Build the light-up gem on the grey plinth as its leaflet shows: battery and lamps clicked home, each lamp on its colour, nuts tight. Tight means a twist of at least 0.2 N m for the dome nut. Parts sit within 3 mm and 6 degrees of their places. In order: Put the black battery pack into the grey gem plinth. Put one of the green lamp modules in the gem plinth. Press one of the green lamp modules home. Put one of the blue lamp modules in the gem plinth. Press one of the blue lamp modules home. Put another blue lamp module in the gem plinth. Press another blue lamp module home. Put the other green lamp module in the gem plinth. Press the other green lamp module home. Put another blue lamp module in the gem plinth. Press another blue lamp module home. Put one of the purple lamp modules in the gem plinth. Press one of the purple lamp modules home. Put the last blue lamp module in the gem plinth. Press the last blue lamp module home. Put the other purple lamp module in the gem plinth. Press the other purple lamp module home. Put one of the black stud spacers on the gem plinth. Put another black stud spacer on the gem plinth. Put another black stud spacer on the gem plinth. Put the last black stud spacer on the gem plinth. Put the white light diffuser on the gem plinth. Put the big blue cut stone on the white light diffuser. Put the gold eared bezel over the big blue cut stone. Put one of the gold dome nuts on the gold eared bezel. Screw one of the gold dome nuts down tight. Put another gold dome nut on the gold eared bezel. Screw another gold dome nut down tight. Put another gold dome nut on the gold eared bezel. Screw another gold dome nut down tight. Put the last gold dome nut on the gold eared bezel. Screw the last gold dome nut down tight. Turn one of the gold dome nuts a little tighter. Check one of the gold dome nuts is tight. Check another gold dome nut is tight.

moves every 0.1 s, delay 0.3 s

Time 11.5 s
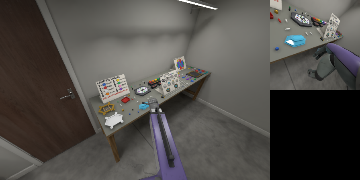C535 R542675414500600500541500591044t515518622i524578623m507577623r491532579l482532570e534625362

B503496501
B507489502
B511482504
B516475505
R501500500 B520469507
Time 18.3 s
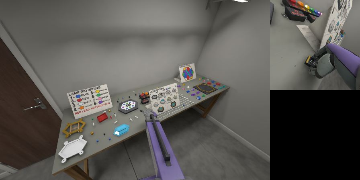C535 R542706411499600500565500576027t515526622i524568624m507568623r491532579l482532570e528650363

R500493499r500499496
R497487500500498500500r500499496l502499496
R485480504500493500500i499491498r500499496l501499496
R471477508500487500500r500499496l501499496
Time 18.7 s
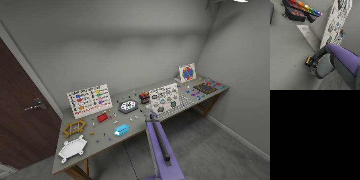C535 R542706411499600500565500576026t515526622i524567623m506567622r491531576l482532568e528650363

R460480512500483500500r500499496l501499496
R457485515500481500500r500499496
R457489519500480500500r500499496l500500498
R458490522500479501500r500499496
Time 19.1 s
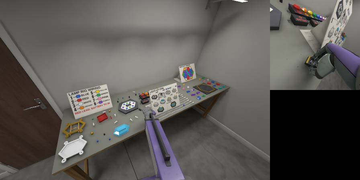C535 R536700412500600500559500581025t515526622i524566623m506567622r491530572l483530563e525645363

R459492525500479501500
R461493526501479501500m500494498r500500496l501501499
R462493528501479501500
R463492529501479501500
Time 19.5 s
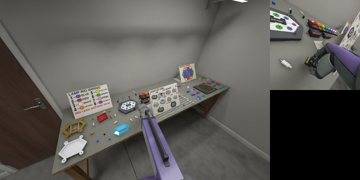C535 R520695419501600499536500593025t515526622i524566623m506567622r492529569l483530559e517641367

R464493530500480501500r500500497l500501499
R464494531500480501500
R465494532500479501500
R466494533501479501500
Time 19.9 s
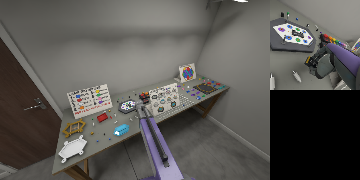C535 R505693429500600500509500600025t515526622i524566623m506567622r492529566l484531557e511639377

R469495534501479501500
R470496536501479501500
R472499537500480501500
R475502535500481501500
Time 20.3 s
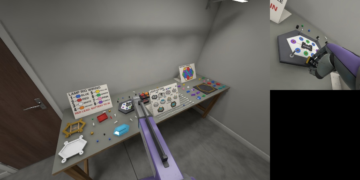C535 R491691441500600499481501598025t515526622i524566623m506567622r492528565l483531556e505638391

R482507526500486501500
R490509516501491501500
R496507507
hold
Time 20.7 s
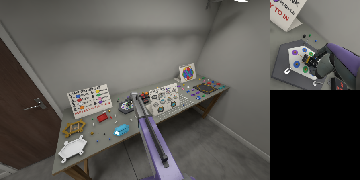C535 R480690454500600499459501591025t515526622i524566623m506567622r492528565l483531556e501638408

hold
R501499499
hold
hold
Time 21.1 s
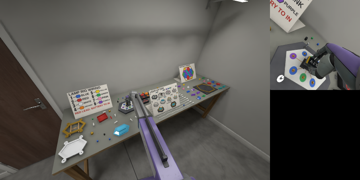C535 R476693460500600500449500586025t515526622i524566623m506567622r492528565l483531556e499640413

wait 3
R502505499
R502511499500501500500
R502513499
R501511499
R501509499
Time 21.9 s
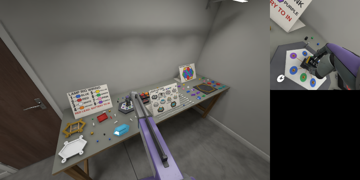C535 R476694460500600500449500586025t515526622i524566623m506567622r492528565l483531556e500641413

R501506499
R501503499
hold
hold
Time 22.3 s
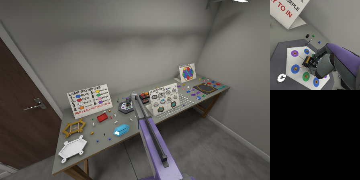C535 R476699460500600500450500586025t515526622i524566623m506567622r492528565l483531556e500645413

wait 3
R501501499t503523492i498487497m500490497r500501498l501500502
R501504499t504530487i497483495m499486494
R501506499t504531487i497482495
R501509499r500500498l500500501
R501511500m500485494
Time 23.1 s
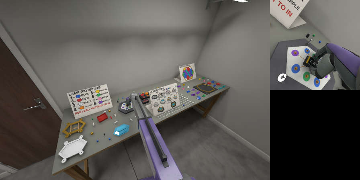C535 R476700460500600500450500586025t515527622i524566623m507567622r492529565l483531556e500646413

R501512500t504529488m500486495
R501512500
R501511500t503528489i499483496
R501508500
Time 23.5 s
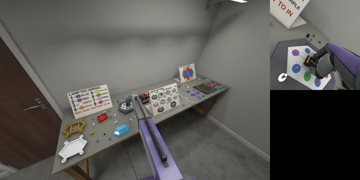C535 R476701460499600501450499586024t515527621i523566623m506566622r492529564l483531557e499647414

R501504500
R501500500t503526491i498484496m499487496
R501497500t503524491i498485496m499488496
R501497500t502523492i498486496m499489496
R501497499t502521493i498488497m499490496
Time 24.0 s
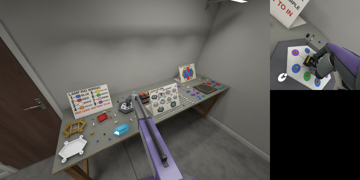C535 R476700460499600501450499587024t515527621i524566623m507566622r492529564l483531557e500647414

R501497499t501519494m500491497
Ri498489498m500492497
hold
hold
Rt501518494
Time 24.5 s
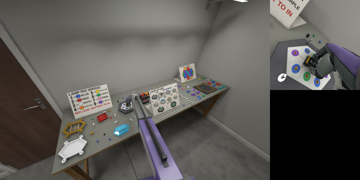C535 R476700459500600500450500586025t515526622i524566623m506566623r492529564l483531557e500646413

Rt501517495i499490498
Rt501516495m499493498
hold
Ri499491498
hold
Rt501512497i499493499m500495498r500500499
R501498499500501500500t500504499i500498500m500498499l501500500
Rt500499500i499500500m500501500r499500500l500500499
Ri500501500r499500500l499500500
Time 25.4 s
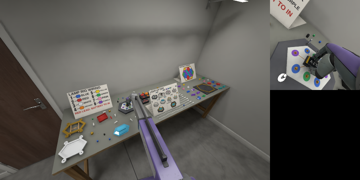C535 R476700459500600500450500586025t515526622i524566623m506567623r492529564l483531557e500646413

R501497500t500499500m500501500r500500499l500500501
R501492500i500501500m500501500r501500500
R501487499t500497500i500503500m500503500l501500500
R501484499t500494500i500509500m500506500r500500503l500500502
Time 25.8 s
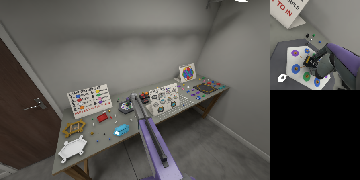C535 R476700459500600500451500587028t515524622i524568624m506568623r492529564l482531556e500646413

R501484499t500495500i500509500m500506500r499499506l500500508
R501489499t500498500i500505499r499501509l500501510
Ri500500499l500500505
Rl500500505
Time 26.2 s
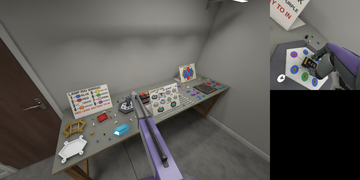C535 R476697460500600500451500587032t515523622i524570624m506570623r493529564l483531556e500643413

Rr500501503l500500505
Rr500501503
R497498498500499500500t500504500i500497500m500496500r500501503l500502504
R491497494500498500500t500505500i500496500m500494500
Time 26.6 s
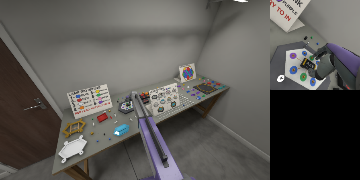C535 R476694459500600500451500587041t515520622i524575623m506575623r492530574l482531565e500641413

R479496488500497500500t500505500i500496500
R465496480500496500500t500504500i500496500m500497500l500500501
R454496474500495500500t501508498i500497500m500496499r500500499l501500500
R450496472500494500500t500501500i500499500m500499500r499500500
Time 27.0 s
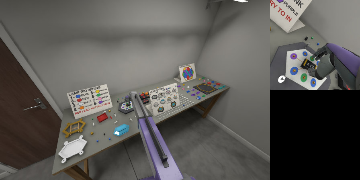C535 R476693459500600500450500587037t515521622i524574623m506573623r492531578l482532570e498640412

R449496472500493500500t500503499i500499500m500498499
R448497471500493501500t499498501m500501500l500500501
R448499471500493501500
R448500472500494501500
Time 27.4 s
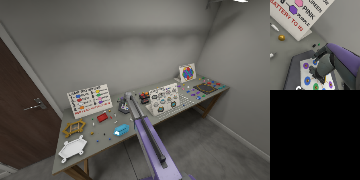C535 R459692450500600500444500583024t516529621i524569623m506568623r492531578l482532570e486639406

R448500472500494500500
R448500472500494500500
R448501472500493500500
R448501472499493501500
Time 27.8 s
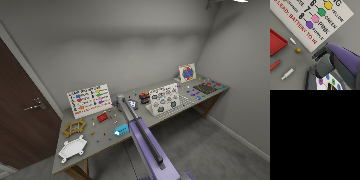C535 R439692440500600500437500578026t515527622i524568623m506568623r491531579l482532571e470639398

R448501471499493501500
R448500471500494501500
R449501472500494501500
R449501472500494501500
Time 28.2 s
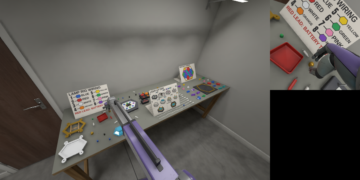C535 R421693431501600500431500573027t515527622i524568623m506568623r491531579l482532571e454640391

R450503473500493500500
R451505474500494500500
R460508478500495501500
R473510485500497501500
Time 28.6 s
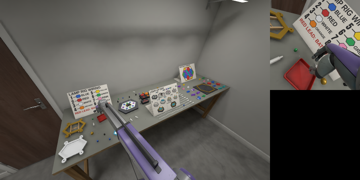C535 R398694418500600500425500566027t515527622i524568623m506568623r491531579l482532571e437641384

R487509492500498501500
hold
hold
hold
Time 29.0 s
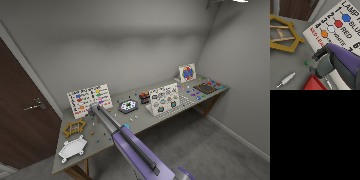C535 R382697410501600500421501561027t515527622i524568623m506568623r491531579l482532571e424643378

R501499499
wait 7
R502498499
hold
hold
R501498500
hold
hold
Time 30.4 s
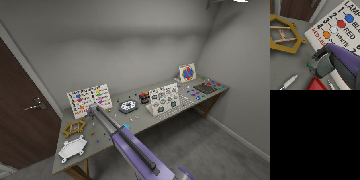C535 R381699409500600500420500560027t515527622i524568623m506568623r491531579l482532571e423645378

R501503500
R500508500
R500514500
R500516500
R501514500
R501510499
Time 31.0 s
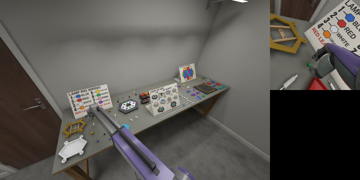C535 R381700410500600500420500560027t515527622i524568623m506568623r491531579l482532571e423646378

R502505499
hold
hold
hold
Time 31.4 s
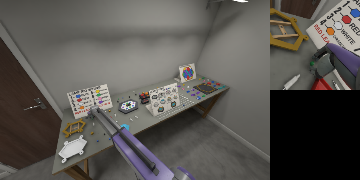C535 R381706410500600500420500560027t515527622i524568623m506568623r491531579l482532571e423651378

Rt500502500i500499500m500499500
Rt500506500i500496500m500496500
Ri500496500
Rt500505500i500496500m500496500
Rt500505500i500495500m500496501
Rt500505500m500496501
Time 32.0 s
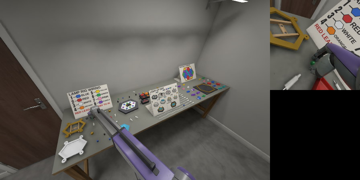C535 R381706410500600500420500560021t515530622i524566623m506566623r491531579l482532571e423652378

Ri500496499m500495500
Rt500503500i500496499m500495500
Rt500502499i500499500m500497499l501500500
Rt501507497i499498500m500496498r501499497l501500498
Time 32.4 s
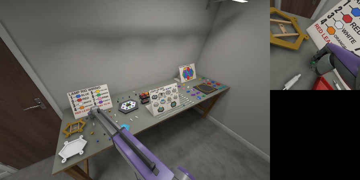C535 R381706410500600500420500560010t515536622i524561623m506561624r491531579l482532571e423652378

R501498499t501511495i499497499m500495497r501499496l502499496
R501494499
R501488499500499500500i499495499m500494498r500499496l502499496
R504480499500495500500t500509497i499494499r500499496l502499496
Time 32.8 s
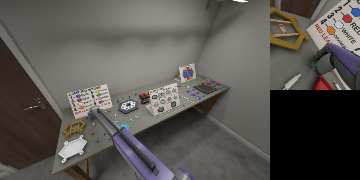C535 R381706410500600500420500560007t515537622i523559622m506559623r491531577l482532569e423652378

R507476499500490500500t500508497r500499496
R510476499500486501500t500507498i499496499r500499496l501499496
R511480499500483501500m499495498r500499496
R512484498500482500500t501509497r500499496l500500497
